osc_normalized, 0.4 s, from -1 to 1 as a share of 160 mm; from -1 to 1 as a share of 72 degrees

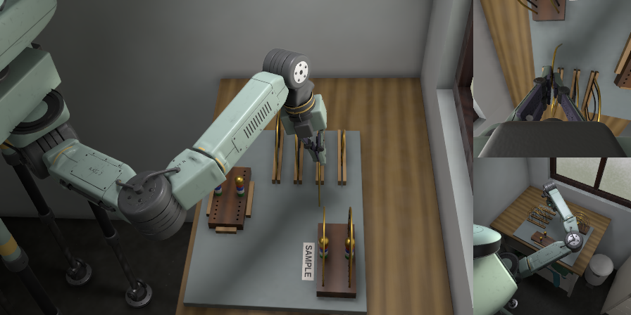R 736 255 156, 23 8 -97, -91 -33 -24, 2. Base. Camera 1046 -574 1126, -36 57 -74, 90 43 -10

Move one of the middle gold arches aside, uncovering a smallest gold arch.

[0.000, 0.000, -0.047, 0.000, 0.000, 0.000, 1.00, 0.000, 0.000, 0.000]
